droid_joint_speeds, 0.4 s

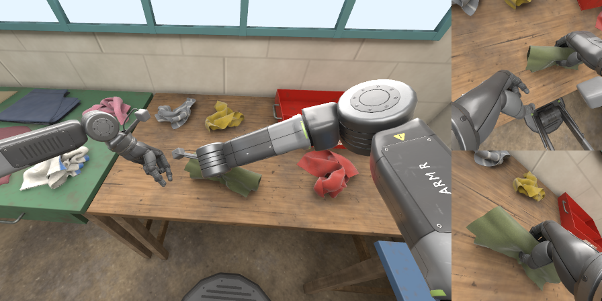R joints 96 2 -117 96 -127 76 -63, 464 51 846, 1 0 -100, 99 -17 1, 18, tips 17 30 123, 21 65 124, 4 63 124, -13 64 121, -28 66 110. L joints 77 65 -86 106 103 -64 50, 386 209 898, -57 -51 -64, -78 9 62, 15, tips 15 -26 125, 15 -68 126, 6 -44 74, -10 -40 66, -21 -39 59. Torso joints 288. Base. Head 4 46. Camera 95 8 1376, 66 5 -75, 7 -100 0

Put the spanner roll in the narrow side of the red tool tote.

[0.05, 0.02, 0.03, 0.03, 0.04, 0.02, -0.02, 0.96, 0.000, 0.000, 0.000, 0.000, 0.000, 0.000, 0.000, 0.000, 0.000, 0.000, -0.003, -0.001, 0.000, 0.000, 0.000, 0.00, 0.00, 0.00, 0.00, 0.00, 0.00, 0.00, 0.85, 0.000, 0.000, 0.000, 0.000, 0.000, 0.000, 0.000, 0.000, 0.000, 0.000, 0.000, 0.000, 0.000, 0.000, 0.000, 0.000, 0.000, 0.000, 0.000, 0.00, 0.00]
